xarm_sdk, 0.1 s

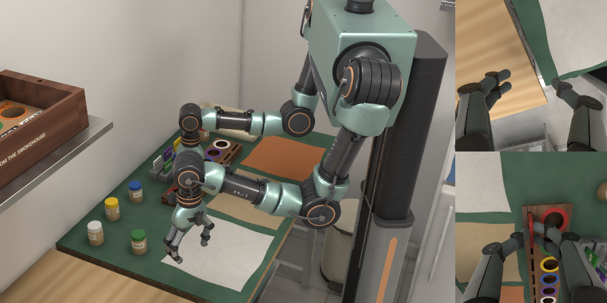R 459 -175 89, 2 2 -100, 89 -45 1, 1, tips 0 -9 145, 12 9 146, -12 9 146. L 449 225 179, 0 0 -100, -80 -61 0, 66, tips 0 42 146, 12 -41 146, -12 -41 146. Base. Camera 410 1232 1106, -4 -84 -54, -100 4 2
right.set_servo_cartesian([458.7, -174.8, 88.7, 179.7, -1.3, 63.1])
right.set_gripper_position(6)
right.move_thumb(0.0, -8.6, 144.9)
right.move_index(11.5, 9.5, 146.1)
right.move_middle(-11.5, 9.4, 146.0)
left.set_servo_cartesian([449.1, 225.1, 178.5, -179.9, -0.2, -52.7])
left.set_gripper_position(445)
left.move_thumb(0.0, 42.3, 146.0)
left.move_index(11.5, -40.8, 146.5)
left.move_middle(-11.5, -40.8, 146.5)
base.move(0.0, 0.0, 0.0)

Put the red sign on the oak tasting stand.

right.set_servo_cartesian([458.6, -174.5, 85.3, 179.7, -1.3, 63.1])
right.set_gripper_position(0)
right.move_thumb(0.0, 2.1, 139.9)
right.move_index(11.5, 1.0, 142.8)
right.move_middle(-11.5, 1.0, 142.8)
left.set_servo_cartesian([449.1, 225.1, 178.4, -179.9, -0.2, -52.7])
left.set_gripper_position(447)
left.move_thumb(0.0, 42.9, 145.5)
left.move_index(11.5, -41.2, 146.5)
left.move_middle(-11.5, -41.2, 146.5)
